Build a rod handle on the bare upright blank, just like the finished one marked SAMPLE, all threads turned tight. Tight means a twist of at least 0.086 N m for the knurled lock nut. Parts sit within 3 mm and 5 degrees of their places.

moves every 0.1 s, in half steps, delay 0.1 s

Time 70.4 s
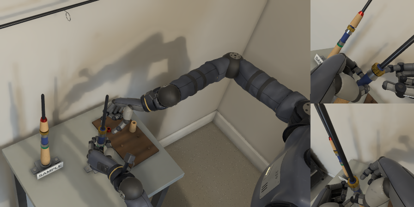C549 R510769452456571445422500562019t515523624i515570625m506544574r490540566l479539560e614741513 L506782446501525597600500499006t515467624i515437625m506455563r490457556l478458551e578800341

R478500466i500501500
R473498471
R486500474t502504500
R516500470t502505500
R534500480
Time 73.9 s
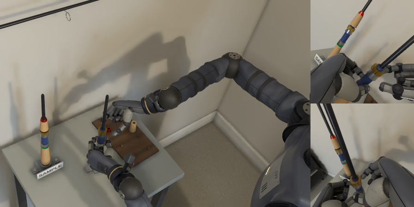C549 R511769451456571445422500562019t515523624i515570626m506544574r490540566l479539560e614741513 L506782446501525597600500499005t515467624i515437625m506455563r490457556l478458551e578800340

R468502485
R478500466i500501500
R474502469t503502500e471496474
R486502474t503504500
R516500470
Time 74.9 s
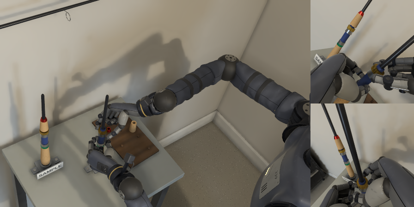C549 R510770447456571445422500562021t515523624i515575626m506544574r490540566l479539560e613742512 L506782446501525597600500499006t515467624i515438625m506455563r490457556l478458551e578800341

R484500537i500493499e508490508
R462502523i500498499e488490491
R468502487e477494481
R478500466i500501500
R473498469t502502500
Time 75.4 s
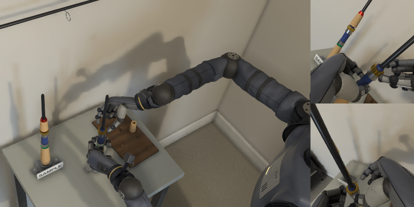C549 R506770451456571444421500562020t513522624i515570625m506544574r490540566l479539560e611740511 L506782446501525597600500499006t515467624i515437625m506455563r490457556l478458551e578800341

R484500473
R516500470t502505500
R534500480
R527500508t500501500
R520500526t500499500
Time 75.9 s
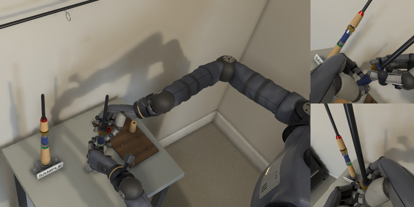C549 R507770444456571445422500562018t516524625i515571625m506544574r490540566l479539560e608741508 L506782446501525597600500499006t515467624i515438625m506455563r490457556l478458551e578800341

R532502532
R534500521i499495500e531496528
R518500508i500493500e516492515
hold
R498502500i500499500
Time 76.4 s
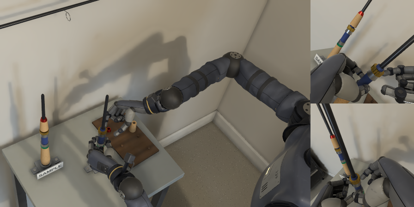C549 R513770449456571445422500562019t515523625i515570626m506544574r490540566l479539560e614741513 L506782446501525597600500499005t515467624i515437625m506455563r490457556l478458551e578800340

Ri500501500
R491502504500492500500t500499500i500502499
R477502507500476500500
R471500507500466500500
R476500501500464500500i500501500
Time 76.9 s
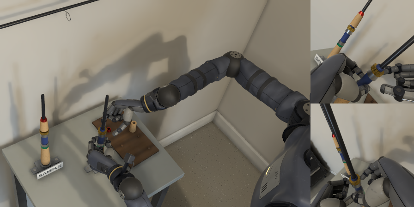C549 R511770449461571441417500556020t515522625i515571625m506544574r490540566l479539560e614740513 L506782446501525597600500499006t515467624i515438625m506455563r490457556l478458551e578800341

R480500492500464500500
R483498488500464500500
R488498491500470500500
R493498495e490498492
Re495496497
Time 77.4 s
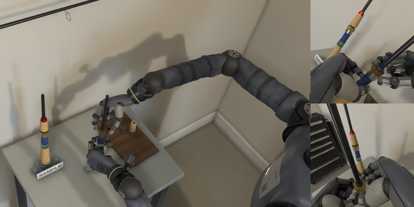C549 R506770448482571432404500526020t515522625i515572625m506544574r490540566l479539560e611738511 L506782446501525597600500499006t515467624i515438625m506455563r490457556l478458551e578800341

R500500500
hold
Rt500506500i500497501
hold
Rt500505500i500495500
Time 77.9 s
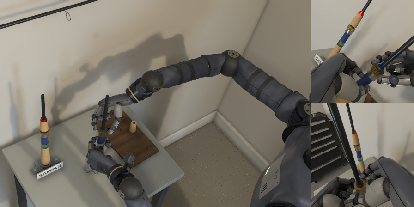C549 R506770448482571432403500525017t515525625i515571626m506544574r490540566l479539560e611737511 L506782446501525597600500499006t515467624i515438625m506455563r490457556l478458551e578800341

Rt500505500i500493500
Rt499500500i500493500
Rt500507498i501492498r500500499l500500499
Rt501515495i502486495m500500497r500500497l500500498
Rt502522493i503481493l501500497
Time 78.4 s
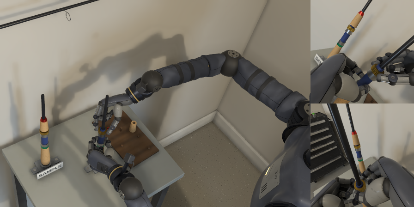C549 R506770448482571432403500525012t515528624i515566626m506544573r490540565l479539559e611737511 L506782446501525597600500499006t515467624i515438625m506455563r490457556l478458551e578800341

R502500500500508500500m500500497r500500497
R504500499500524500500i503480494m500500497r500500497l501501497
R504500499500536500500m500500497r500500497
R504500499500538500500i502480493m500500497r500500497l500500498
R504500499500540500500m500500497r500500497l500500498
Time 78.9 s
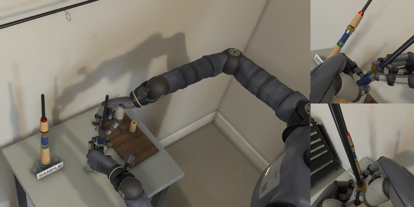C549 R507770447470571436410500543010t514530624i516566626m506544568r490540560l479540555e611735511 L506782446501525597600500499006t515467624i515437625m506455563r490457556l478458551e577800341

R503500497500540500500
R503500497500540500500t504519494m500500497r500501498l500501498
R503500497500540500500
R503500497500540500500e476504475
R503500495500540500500t506519494m500501498r499501499l500501499
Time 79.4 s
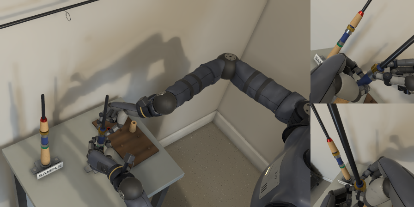C549 R507770447447571453434500575010t513530624i515566626m506544564r491541557l479540552e607739507 L506782446501525597600500499006t515467624i515437625m506455563r490457556l478458551e577800340

R501500496500530500500
R500500498500514500500
Rr500502499
R500500502500502500500
hold
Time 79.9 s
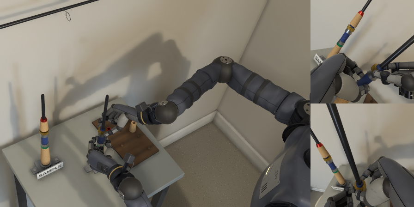C549 R507770447441571460444500583011t512530624i515566626m506545563r490543556l478541551e604739504 L506782446501525597600500499005t515467624i515437625m506455563r490457556l478458551e577800340

hold
Rt505512497i502488496 Lt502474490i504525490
Rt501502500i500498500 Lt500495499i500505499
Rt500499500i500501500 Lt500501500i499499500
Rt500497500i500502500 Lt499502500i497498499
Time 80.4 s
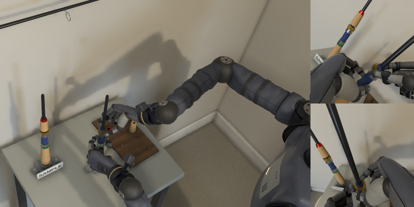C549 R507769447441571461445500583013t512529624i515568626m506545563r490543556l478541551e604739504 L506783446501525597600500499008t515469624i516435626m506455563r490457556l478458551e577800340

Rt500496500i500503500 Lt499503499i499497499
Rt501494500i500505500m500499502r500499501l500499501 Lt499507500i499494500m500500502r500501501l500501501
Rt502492500i500506499m500499506r500499502l501498503 Lt499515499i499488500m500501506r500501502l500500503
Rm500498507r500498506l501498505 Lt500512500i499492500m500502507r500502506l500501504
Ri500502500m500499507r500499504l500499504 Lt501506500i500496500m500501507r500501504l501502505
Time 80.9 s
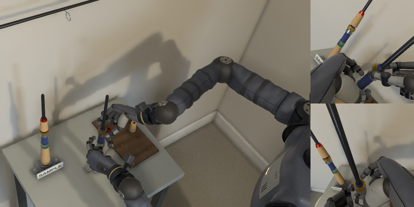C549 R507770447441571461445500583024t514520624i515575625m506543568r490542559l479539554e604739504 L506783446501526597600500499027t514482624i515424625m506457568r490459559l478458554e578800341

Rt501499500m500500505r500499506 Lm500500505
R507502505m500501504r500499505l500500502 L500500492m500499504r500500502
R524502515r500499503 L501500469t500499500l500500502
R540504530r500500502l501500502e530494532 L503494450r500500502
R546512541502502498500 L511482442r500500502
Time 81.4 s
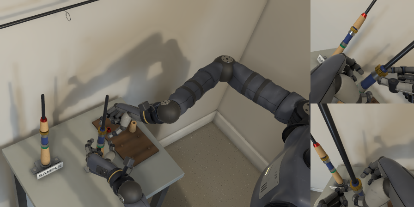C549 R510770450441571461445500583026t515519624i515575626m506544574r490540565l478539558e606740506 L506783441501526597600500499028t515483624i515424625m506456574r490459563l478460558e578800338

R548526551505504493500l500500502 L522464442r500500502l501500501
R549546563506508490500 L536442449r500500502
R549558571506510488500l500500501 L545422455
R547562573507510486500e546508533 L552414457l500501501
R548562575507510486500e548502532 L552412457
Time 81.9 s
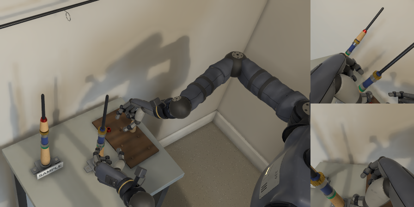C549 R524781466444577468450501587026t515519624i515575626m506544574r490540566l478539560e618742516 L514768427500526597600500500027t515483624i515424625m506456574r490459565l479460559e580798325

R547560573507510486500 L549414456
R547560573507510486500 L546422461
R547560571508510488500 L538438471
R538556561506508490500 L526456480
R528552543504506491500e523506509
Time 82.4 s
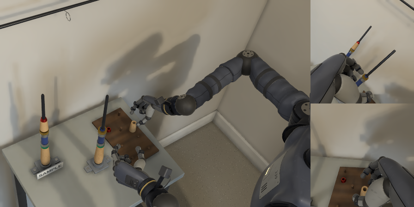C549 R537798486451585478459500591026t515519624i515575626m506544574r490540566l479539560e632745523 L526748417500526597600500500027t515483624i515424625m506456574r490459566l478461560e577794318

R516540525503504493500 L502494498
R506518509
hold
R500498500
hold
hold
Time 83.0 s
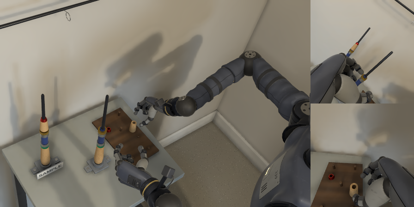C549 R540804491454587480461500592026t515519624i515575626m506544574r490540566l479539560e635746525 L527747416501525597600500499027t515483624i515424625m506456574r490459566l478461560e576793318

R493510495
R486520493
R484526491
R488526494
R493524497
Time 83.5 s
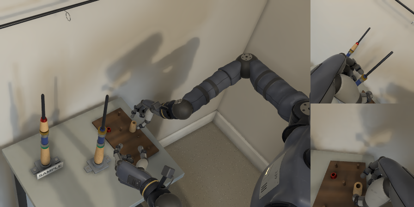C549 R537809489454587480461501592026t515519624i515575626m506544574r490540566l479539560e632749523 L527747416501525597600500499027t515483624i515424625m506456574r490459566l478461560e576793318

R498520498
R500512500
hold
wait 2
Rt501504501i500495500
hold
